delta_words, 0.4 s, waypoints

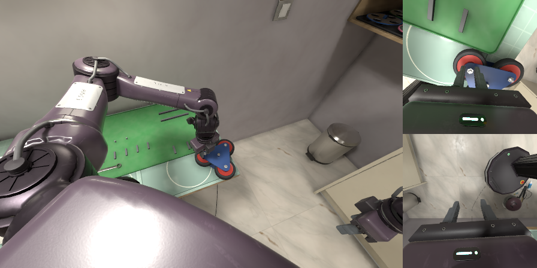R 408 501 55, -1 100 0, -91 0 -42, 50. L 13 618 342, 0 100 0, 82 0 57, 21. Base. Head 30 54. Camera 1475, 0 81 59, 100 0 0

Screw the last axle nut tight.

R right 0 L right 1 up 1 away 1 ccw 53 B500500500 E500500
